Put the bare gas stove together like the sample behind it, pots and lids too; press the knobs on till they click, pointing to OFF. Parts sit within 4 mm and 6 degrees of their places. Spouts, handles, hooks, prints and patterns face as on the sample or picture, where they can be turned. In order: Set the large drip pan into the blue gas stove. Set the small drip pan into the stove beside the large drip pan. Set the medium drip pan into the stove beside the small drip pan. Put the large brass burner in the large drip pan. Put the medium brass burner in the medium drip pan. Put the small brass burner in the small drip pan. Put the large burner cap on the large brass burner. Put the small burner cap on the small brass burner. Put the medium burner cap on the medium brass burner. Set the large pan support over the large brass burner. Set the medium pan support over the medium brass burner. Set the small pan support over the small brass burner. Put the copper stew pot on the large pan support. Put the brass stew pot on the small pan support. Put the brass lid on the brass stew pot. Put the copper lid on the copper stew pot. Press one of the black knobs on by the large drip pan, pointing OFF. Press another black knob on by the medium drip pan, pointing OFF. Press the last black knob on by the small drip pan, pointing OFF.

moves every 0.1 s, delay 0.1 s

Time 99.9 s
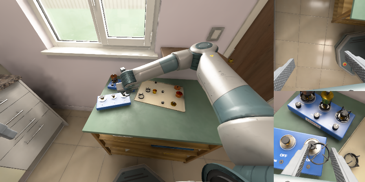C543 R473619374486583554597500525056e560540350 L373584278500600500599500517128e333551212 E490543

R424496492500507501500
R425497491501507500500
R425497491501507501500
R433500492501507501500
R447505494501506501500
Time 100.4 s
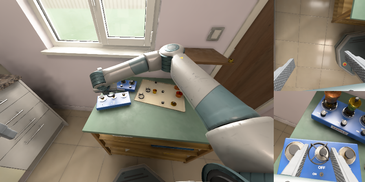C543 R444618371492583555599500515056e528543346 L373583278500600500599500517128e334551212 E490543

R465508496
R482506497
hold
hold
R500499499
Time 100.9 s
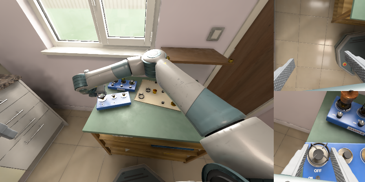C543 R432620370494583556599500511056e519546343 L373583278500600500599500517128e334550212 E490543

hold
hold
R501501499499502500500
R502505499500503500500e495503498
R502509499500503500500e494505498
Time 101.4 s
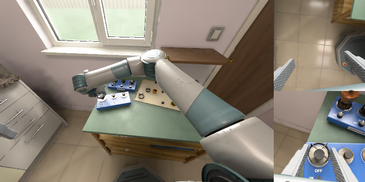C543 R432621370494583556600500510056e518546343 L373583278500600500599500517128e334551212 E490543

R502513499e494507498
R502515499
R501516499
R501513499
R501510499
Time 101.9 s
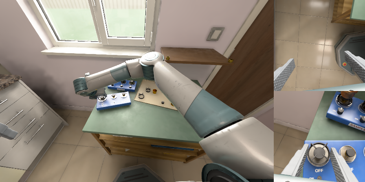C543 R432626370496583556600500508056e517549343 L373583278500600500599500517128e334551212 E490543

R501507499
hold
hold
hold
R502499499500500500519
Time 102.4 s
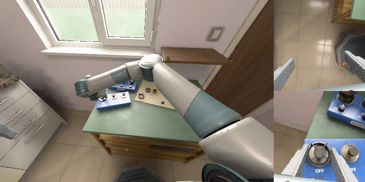C543 R432629370495583556600500508056e517551343 L373583278500600500599500517128e334551212 E490543

hold
hold
hold
R501497500
R501487500
R502475500
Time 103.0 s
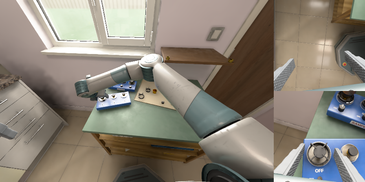C543 R432628370496583556600500508075e517550343 L373583278500600500599500517128e334551212 E490543

R509458501499499500500
R520449502497499500500
R538456506494497500500
R555473509492496499500
R568492512491495499500e571492517
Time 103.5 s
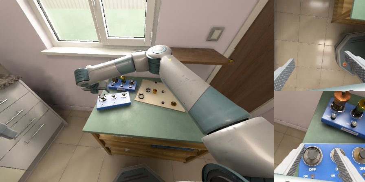C543 R441613371494585552599500510075e529541346 L373583278500600500599500517128e334551212 E490543

R573505513490495499500e574497514
R575512512490494499500e577504511
R575515512489494498500e575508507
R575515511489494498500e573510503
R576515512489495498500e573508498
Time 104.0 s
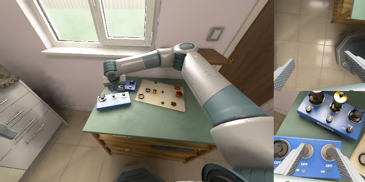C543 R469618377493592539598500518075e558542350 L373584278500600500599500517128e333552212 E490543

R576515512490495498500
R576515512490495498500
R575516512490494497500
R571520511490494497500
R556524509492496498500
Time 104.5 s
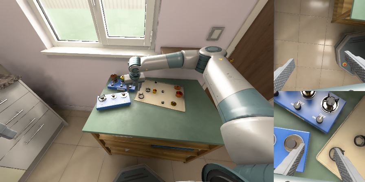C543 R497623382493596526597500525075e585545347 L373583278500600500599500517128e333551212 E490543

R539526506495497499500
R521520503
hold
R504504500500500499500
hold
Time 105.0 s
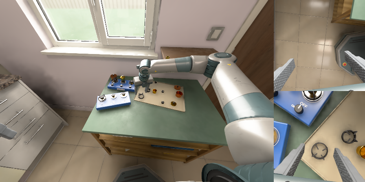C543 R507630383493597521596501528075e592549345 L373583278500600500599500517128e333551212 E490543

hold
R501499499
R501500499500500500483
R501507498
R502515498e498508501
R502521498e498510501
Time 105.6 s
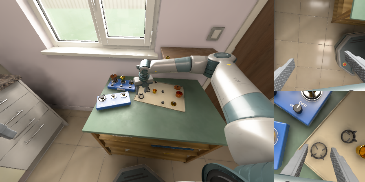C543 R507631383494597521596500528058e592550345 L373583278500600500599500517128e333551212 E490543

R502521499
R501515499
hold
hold
hold
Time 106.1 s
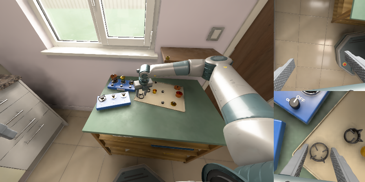C543 R507638383494598521596500528058e591553345 L373584278500600500599500517128e333551212 E490543

hold
R501499499500500500460
R501499499500500500460
R501499499500500501460
R501499499500500501490
R501495500500500500490
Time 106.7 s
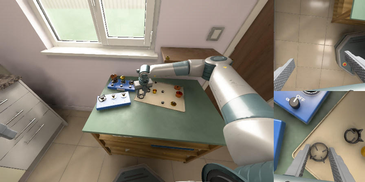C543 R507638383494598521596500528048e592553345 L373584278500600500599500517128e333551212 E490543

R501486500500500500490
R497473499
R491460498
R479456496500498500500
R464460494500497500500
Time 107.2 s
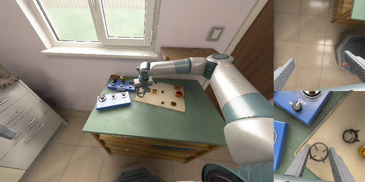C543 R506630383494597521596500528048e590548346 L373584278500600500599500517128e333551212 E490543

R450469493500496500500e455483511
R442479492500496500500e448486511
R438486492500496500500
R438491491500496500500
R445496492500496501500
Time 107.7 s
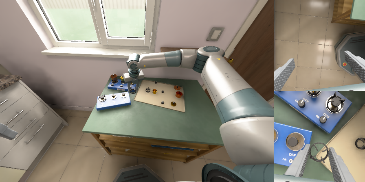C543 R486621381493598521595500533048e572543350 L373584278500600500599500517128e333551212 E490543

R458502493
R473506495501498501500
R486505497
hold
hold
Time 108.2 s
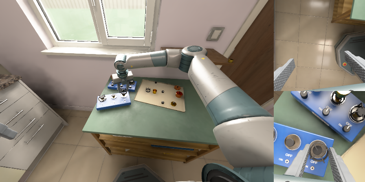C543 R472622379492597521593500536048e561544350 L373584278500600500599500517128e333551212 E490543

hold
hold
R501502499500499500500
R501505499
R501509499
R501512499
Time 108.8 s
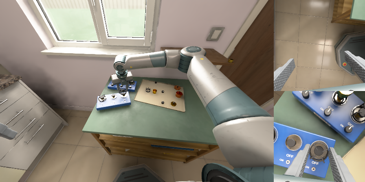C543 R472623379492597521593500536048e561545351 L373584278500600500599500517128e333551212 E490543

R501515499
R501516499
R501514499
R501511499
hold
